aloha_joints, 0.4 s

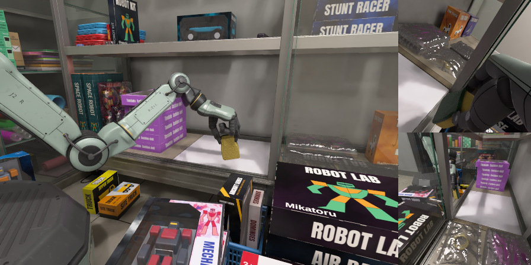R joints -13 30 95 -28 -83 43, 771 72 359, 26 2 -97, 80 -56 20, 20, tips 19 29 149, 20 83 151, 8 53 82, -14 50 73. Torso joints 8. Camera 368 -598 613, 38 88 -29, 92 -40 0
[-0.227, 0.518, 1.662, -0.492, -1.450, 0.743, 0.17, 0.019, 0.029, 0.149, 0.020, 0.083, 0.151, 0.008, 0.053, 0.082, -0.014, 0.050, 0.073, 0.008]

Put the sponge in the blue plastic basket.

[-0.193, 0.470, 1.743, -0.608, -1.537, 0.959, 0.05, 0.019, 0.035, 0.148, 0.021, 0.078, 0.150, 0.007, 0.053, 0.086, -0.014, 0.049, 0.077, 0.008]
